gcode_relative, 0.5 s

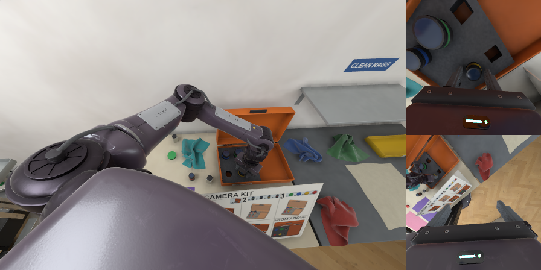R 379 -345 537, 0 0 -100, 0 -100 0, 110. L 441 -5 54, 0 0 -100, -18 -98 0, 52. Base. Head 32 54. Camera 118 36 735, 49 31 -81, 52 -85 0

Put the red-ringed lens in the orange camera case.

T2 G91 G1 X-0.5 Y0.4 Z34.8
